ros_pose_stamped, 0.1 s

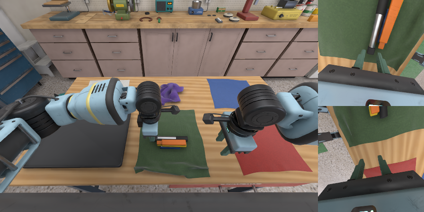R 345 -218 951, 0 -1 -100, 100 -1 0, 40. L 410 26 911, 0 -1 -100, -100 1 0, 32. Base. Head 0 49. Camera 168 0 1359, 66 0 -75, 0 -100 0
right_pose: {position: {x: 0.3445, y: -0.2184, z: 0.9513}, orientation: {x: 0.711, y: 0.703, z: -0.003, w: 0.003}}
right_gripper: {position: 0.0398}
left_pose: {position: {x: 0.4101, y: 0.0265, z: 0.9109}, orientation: {x: 0.703, y: -0.711, z: 0.005, w: 0.002}}
left_gripper: {position: 0.0323}
base: {forward: 0.0000, left: 0.0000, turn_left: 0.000}
head: {pan: -0.001, tilt: 0.849}

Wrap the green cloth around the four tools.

right_pose: {position: {x: 0.3390, y: -0.2092, z: 0.9513}, orientation: {x: 0.711, y: 0.703, z: -0.003, w: 0.003}}
left_pose: {position: {x: 0.4070, y: 0.0294, z: 0.9239}, orientation: {x: 0.703, y: -0.711, z: 0.005, w: 0.002}}
base: {forward: 0.0000, left: 0.0001, turn_left: 0.000}
